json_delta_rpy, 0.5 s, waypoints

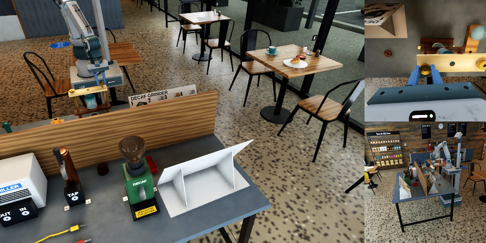R 445 54 330, -1 0 -100, 6 -100 0, 27. Base. Camera 1790 10 949, -75 31 -58, 38 92 -1

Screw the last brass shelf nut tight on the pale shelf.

{"arm": {"position": {"x": 1.6, "y": 0.6, "z": -14.7}, "rotation": {"roll": 0.0, "pitch": -0.2, "yaw": 0.0}, "grip": 0.16}, "base": {"forward": 0.1, "left": 0.0, "turn_left": 0.0}}
